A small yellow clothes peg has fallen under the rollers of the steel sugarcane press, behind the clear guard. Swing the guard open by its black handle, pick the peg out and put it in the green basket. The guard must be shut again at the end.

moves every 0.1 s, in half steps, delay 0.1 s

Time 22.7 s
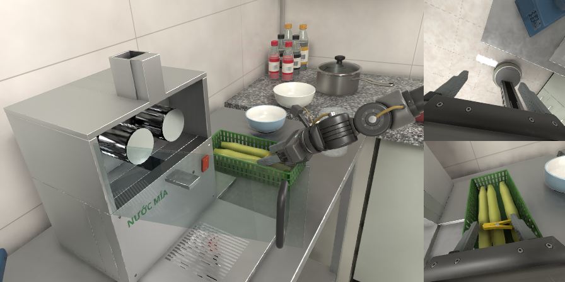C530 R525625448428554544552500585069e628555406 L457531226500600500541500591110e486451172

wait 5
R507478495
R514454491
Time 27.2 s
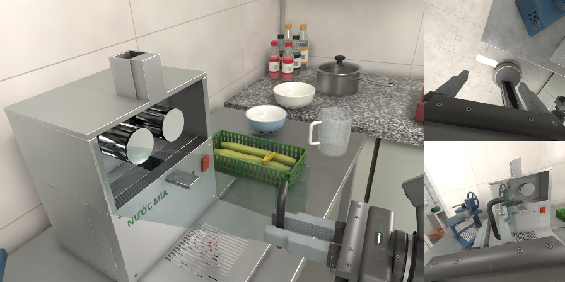C530 R511572327410500544544500590013e627597314 L457531226500600500541500591110e486451172

hold
hold
hold
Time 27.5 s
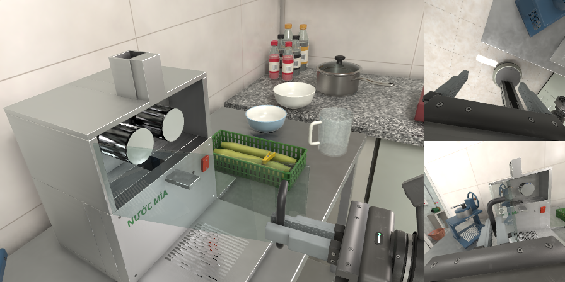C530 R511572327410500544544501590009e627597314 L457531226500600500541500591110e486451172

R510500532501496497505
R521500567501490497500
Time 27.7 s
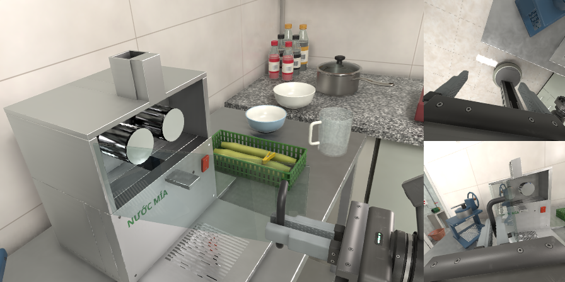C530 R511572327410500544544501590009e627597314 L457531226500600500541500591110e486451172

R525500593501488497500
R520500604501488497500e528484656
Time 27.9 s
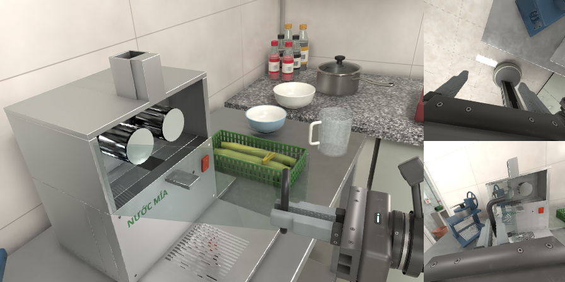C530 R514572335408501539539501592010e630597323 L457531225500600500541500591110e486451172

R512500605501486497500
R503500604503486497500
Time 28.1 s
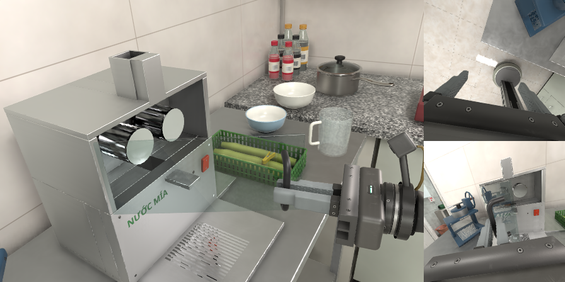C530 R516572346406502535535501594010e633596339 L457531226500600500541500591110e486451172

R494500601503488497500
R487500601503488497500
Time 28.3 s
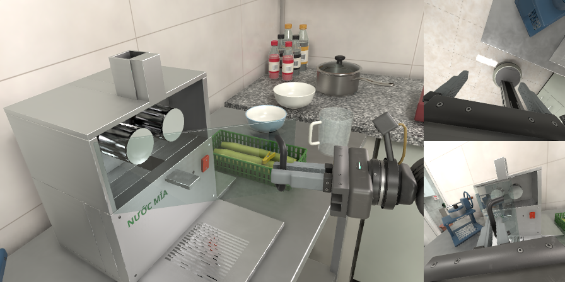C530 R516572358405503529530501596010e635590359 L457531226500600500541500591110e486451172

R478500598503486497500
R470500599503486497500
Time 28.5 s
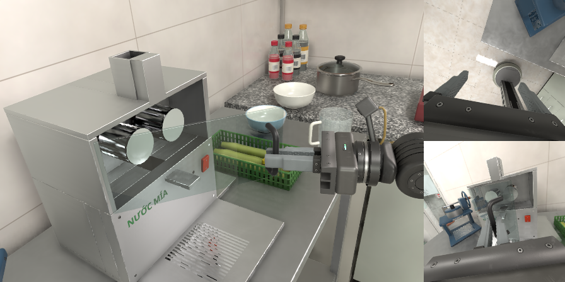C530 R514572368403504525525501597010e636581377 L457531226500600500541500591110e486451172

R462500596503486497500
R453500591503488497500
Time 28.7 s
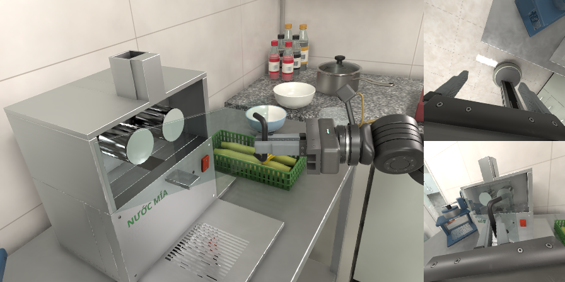C530 R511572379402506519519501598010e635570392 L457531226500600500541500591110e486451172

R447500585503488497500
R443500580501488497500
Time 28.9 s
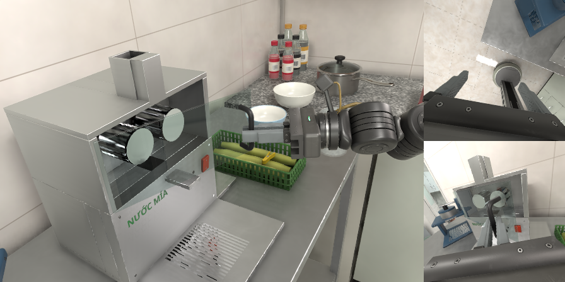C530 R505572388401507514514501599010e632560401 L457531226500600500541500591110e486451172

R446500566501488497500
R454500552502490499500
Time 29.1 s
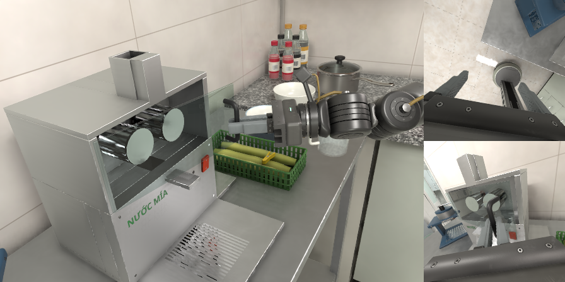C530 R499572397401508509509501600010e629555406 L457531226500600500541500591110e486451172

R465500533502494499500
R476500520
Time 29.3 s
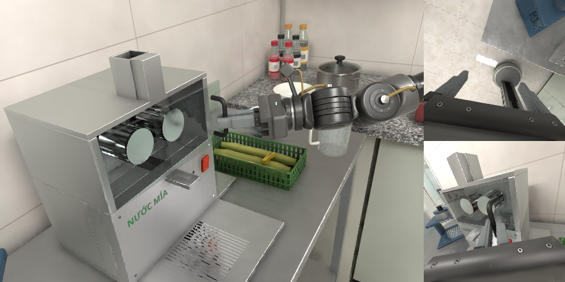C530 R494572402400509505505500600010e625553408 L457531226500600500541500591110e486451172

R483500513500498500500
R486500509500496500516
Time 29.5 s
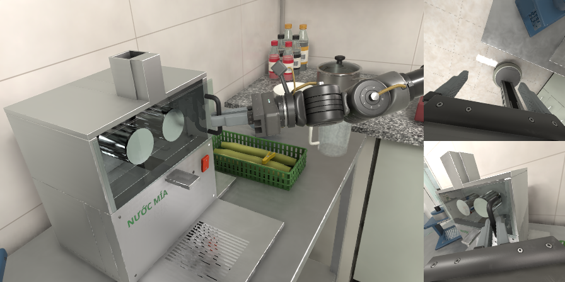C530 R492572404401509504505500600010e623553409 L457531226500600500541500591110e486451172

R491500505
hold
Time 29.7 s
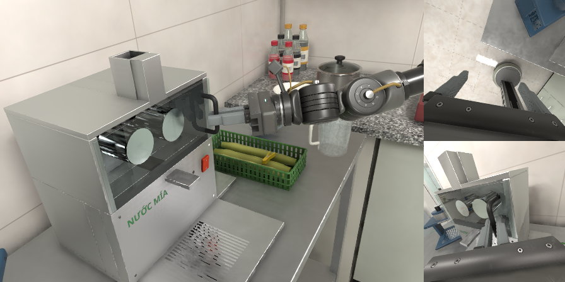C530 R490572405400509503503501600012e621553409 L457531226500600500541500591110e486451172

R499502498
hold
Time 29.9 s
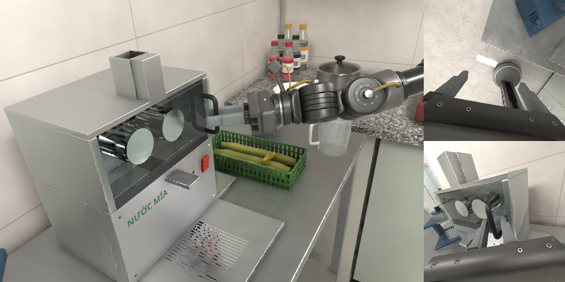C530 R490572405400509503503500600026e621553409 L457531226500600500541500591110e486451172

hold
hold
hold
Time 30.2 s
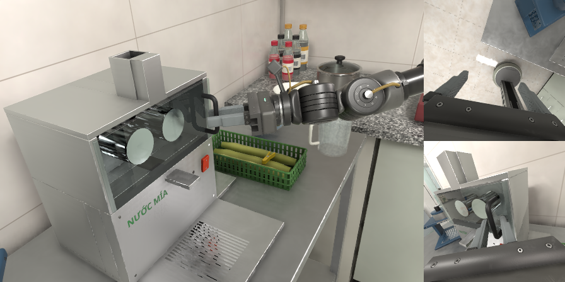C530 R490573405400509503503500600026e621553409 L457531226500600500541500591110e486451172

R516498498e510488505
R533496498501500502540e526478507
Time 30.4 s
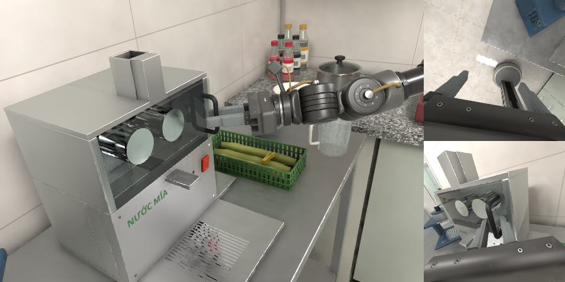C530 R491572405400509503503500600026e621553409 L457531226500600500541500591110e486451172

R551496498501500502540
R563494497500500500540
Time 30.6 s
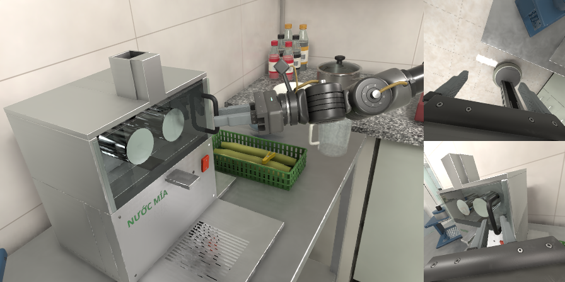C530 R495572405400509503503500600028e624550410 L457531226500600500541500591110e486451172

R571492496500500500534
R571492496
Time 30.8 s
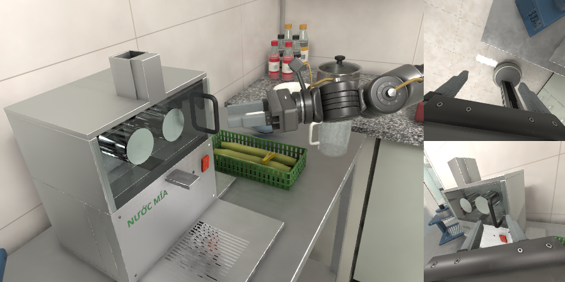C530 R502571405400509503503500600057e629546411 L457531226500600500541500591110e486451172

R563496497
R551496498
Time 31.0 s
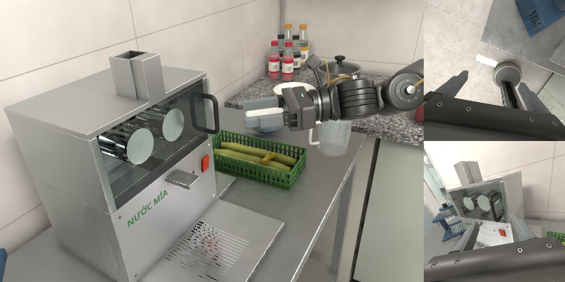C530 R510571404400509503503500600070e635541412 L457531226500600500541500591110e486451172

R527498498
R508498499
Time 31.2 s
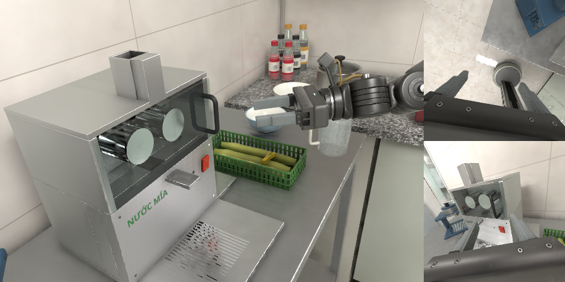C530 R515570404400509503503500600070e638536412 L457531226500600500541500591110e486451172

hold
hold
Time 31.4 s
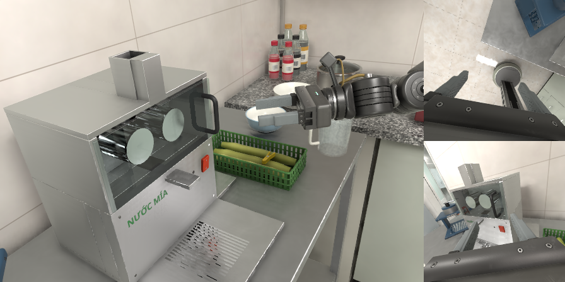C530 R515570404400509503503500600070e639535413 L457531226500600500541500591110e486451172

hold
hold
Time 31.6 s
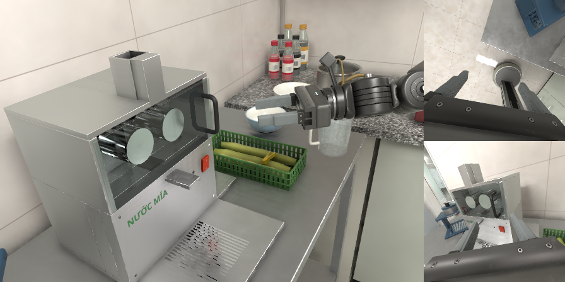C530 R515570404400509503503500600070e639535413 L457531226500600500541500591110e486451172

hold
hold
